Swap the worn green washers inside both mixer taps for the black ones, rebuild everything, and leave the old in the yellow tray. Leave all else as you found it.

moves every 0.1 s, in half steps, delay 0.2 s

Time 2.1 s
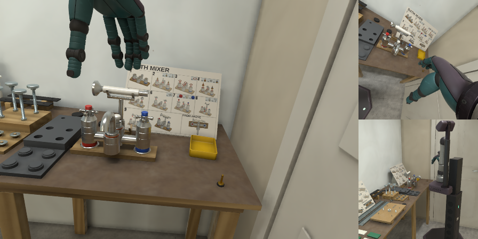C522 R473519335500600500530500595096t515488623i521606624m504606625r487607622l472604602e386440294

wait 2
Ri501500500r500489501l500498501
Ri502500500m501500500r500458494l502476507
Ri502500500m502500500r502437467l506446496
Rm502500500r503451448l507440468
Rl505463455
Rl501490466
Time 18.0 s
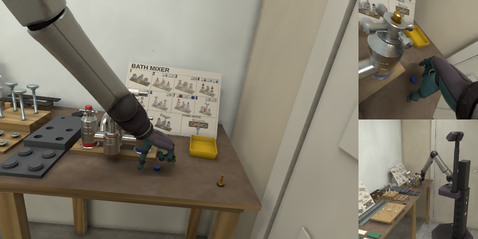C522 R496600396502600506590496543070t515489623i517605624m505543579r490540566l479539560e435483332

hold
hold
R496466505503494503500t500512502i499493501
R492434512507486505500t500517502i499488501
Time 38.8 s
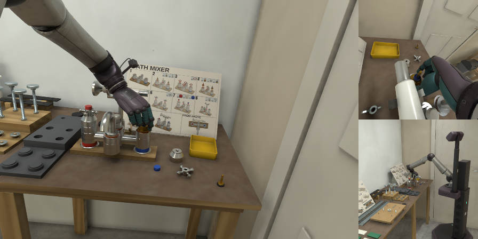C522 R480578416522595522580496439024t515519624i515574625m506544574r490540566l479539560e433491341

hold
Rt500505500i500495500
Rt500505500i500495500
Rt500504500i500495500
Rt500501500i500498500
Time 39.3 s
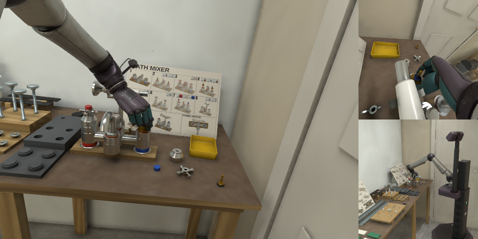C522 R480578416522595522580496440016t515525625i515569626m507544574r490540566l479539560e433491341

Rt500508498i501491498m500500499r500501499l500500499
Rt501516495i502483495m500500497r500500497l501500497
R501500496500496500500t501521493i503479492
R501498496500478500500m500500497r500500497l501501497
R504498495502454501500t501521494i504479493m500500497r500500497
R506498494502426501500m500500497r500500497l500500498e516444438
R508498494500402500500m500500497r500500497l500500498
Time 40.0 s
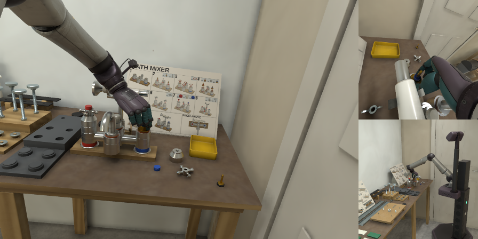C522 R480578416521595523582496444012t516527624i515566625m507544570r490540562l479540556e433489339

R510498495500388500500
R510498497500382500500m500500497r500501497l500501498
R510498497500380500500
R509498499500380500500m500500497l500501498
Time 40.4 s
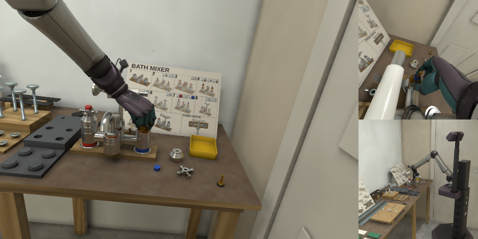C522 R481578416507595530599496490012t514527624i516565625m507544567r490540559l479540554e437479327

R507498498500392500500t503522493m500501498r499501499l500501498
R506500500502406501500
R506500500503420499500
R506500502503426499500r500501499e639518454
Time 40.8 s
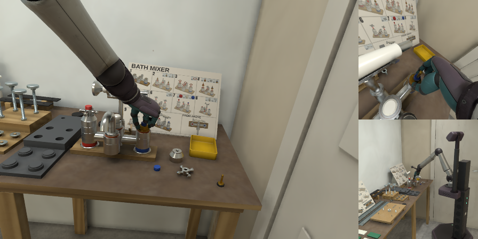C522 R481578416487595527587497550013t515527624i516565625m507544563r490541557l478542551e449475318

R506500502502430501500
R506500502502430501500e672556446
R505500504501428503500
R502500505501418503500e691618445
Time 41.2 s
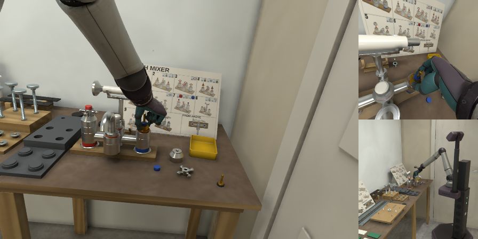C522 R481578416478595520560497580013t515527624i516566625m507545563r490542556l478542551e471479310

R502500507501408503500
R504498506503408503500
R504498506503414503500
R503498503503438503500
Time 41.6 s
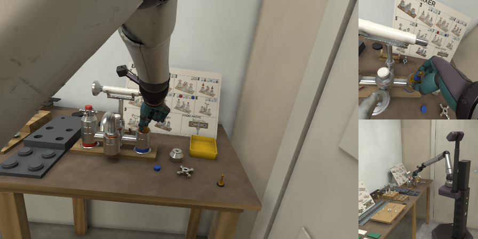C522 R481578416472596508521497598013t515527624i516565625m507545563r490542556l478542551e499498303

R504498501503462503500
hold
hold
hold
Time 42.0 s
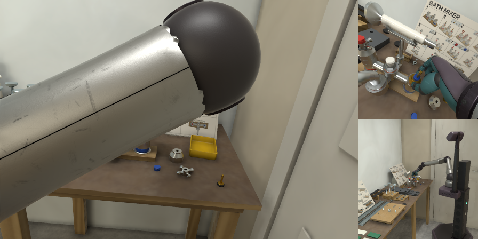C522 R481578417470595500488496599013t516527624i516565625m507545563r490542556l478542551e508511303

hold
R501498498499504502500t502519495i501484495r500501500
R501498498499508502500t501508498i500493498
R501498498500512500500t500499500i500501500r500499500
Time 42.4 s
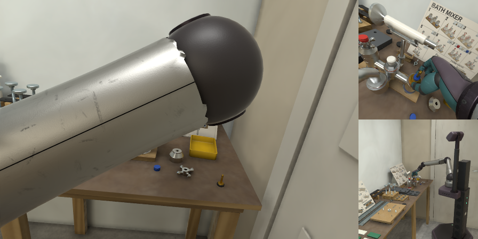C522 R481578417469595500486496599013t516527624i516565625m507545563r490542556l478542551e509512303

R501498498500512500500t500497500i501503500r500499500
R501498498500516500500t500496500i501505500
R499498497500522500500t499494500i500507500m500499504r500500503l500499503
R499498496500538500500i499506500m500500506r500499504
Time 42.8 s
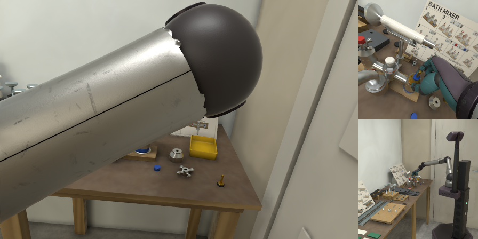C522 R482577417469595502493496600018t516523624i516568625m507545563r490542556l478542551e508509303

R498496495500556500500t499497500m500500506r500497504l501498506
R496498492498572499500m500500506r500499505
R496496492500582500500m499499505r500500504l500500503e339358534
R496494492500588500500r500501503l500500502e311368549
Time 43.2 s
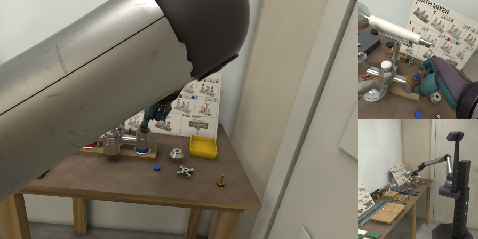C522 R482578417470595509518497598025t515519624i515574625m507544571r490539562l479539557e498496303

R499490491503586499500t500501500r500500502l500500502e302394555
R498488493503582499500m500500501r500500502e309422555
R498486493503578499500e328450549
R498486495503580499500e348472546
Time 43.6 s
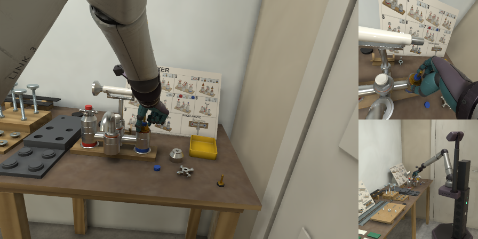C522 R481578416477595520559497580024t515519624i515574625m506543574r490540565l478540559e470478311

R498488495501588498500e369488545
R497490497501598498500e394502547
R494490498501610496500e408516556
R492492497499620496500e424532571
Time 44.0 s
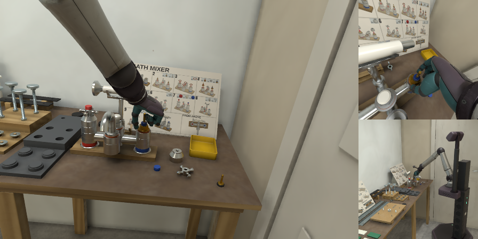C522 R481576416487595529589498546024t515520624i515574625m506543574r490540566l478540559e448474317

R491492497499626497500
R488494498498628499500
R488496498498620499500
R488500498496604499500
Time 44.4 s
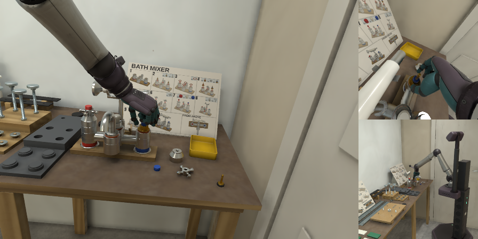C522 R481575416508595531599497483024t515520624i515574625m506543574r490540566l478540559e438480328

R488502498496572499500
R492502497
hold
hold
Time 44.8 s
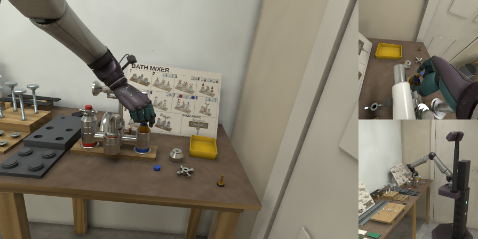C522 R480574416522595524581496441024t515520624i515574625m506543574r490540566l478540559e435489339

R501500498499502502500
R501500498
hold
Rt500505500i500496500
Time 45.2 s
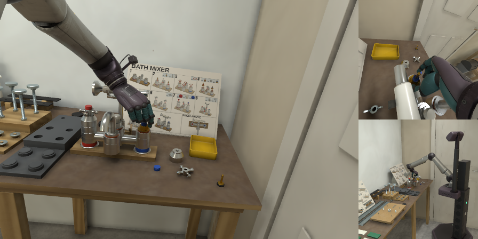C522 R480575416522595522579496439024t515520624i515574625m506543574r490540566l478540559e435489340

hold
Ri500496500
Rt500504500i500496500
Rt500504500
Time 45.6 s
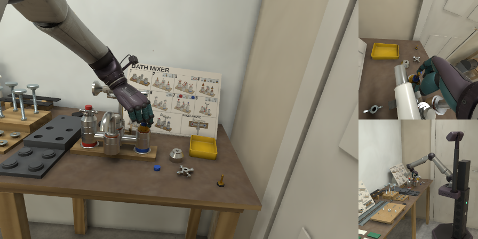C522 R480575416522595522579496439017t515524624i516570625m506543574r490540566l478540559e435489340

Rt500504500i500496500
Rt500504500i500496500
Rt500504500i500496500
Rt500504500i500496500
Rt500499500i500496500
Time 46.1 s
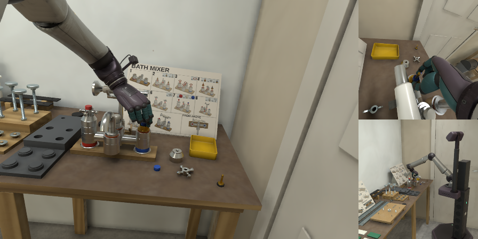C522 R480575416522595522579496439010t515529624i516566625m506543574r490540566l478540559e435489340

Ri500496500
Rt500505499i500496499m500500499
Rt500510498i500493498m500500497r500500497l500500498
Rl501500497
R501498496500496500500t500509498i501492498m500500497r500500497
R503498497500478500500m500500497r500500497l501501498
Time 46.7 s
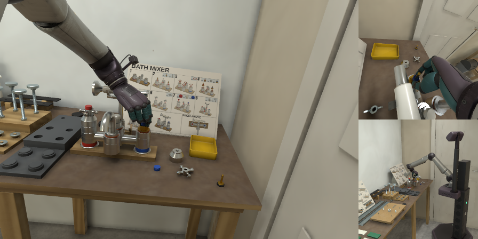C522 R480575416522595522579496439007t515531624i515562625m506543572r490540564l478540558e435489340

R504498495500454500500m500500497r500500497l500500498
R508498494500426500500m500500497r500500497l500500498
R508498494500402500500e524438421
R510498495500388500500m500500497r500501497l500501498e535438415
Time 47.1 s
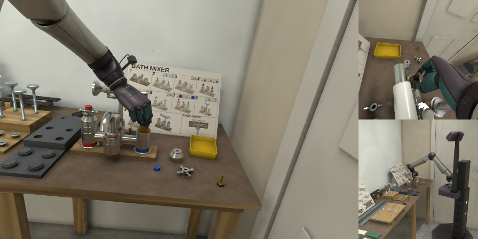C522 R480575416518595525587496450006t516532624i515562626m506544569r490540561l479540555e435485335

R510500497500382500500t500511497i502491497m500500497l500501498e543446415
R510500497502380501500t500513496i502490496m500500497l500501498e551456423
R509500499502380501500t500514496i502489496m500501497r499501499l500501498e566468432
R507500498502392501500t500516495i502488496e581482444
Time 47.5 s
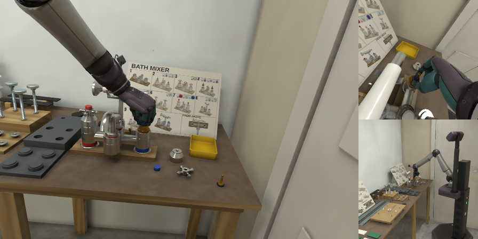C522 R481575416501595530600496506006t516531625i516561625m506544565r490541558l479541553e441476322

R506500500503404499500r500501499
R506500500503416499500i502487496r500501499e615508456
R506502502502422501500e639524454
R508502503500424500500
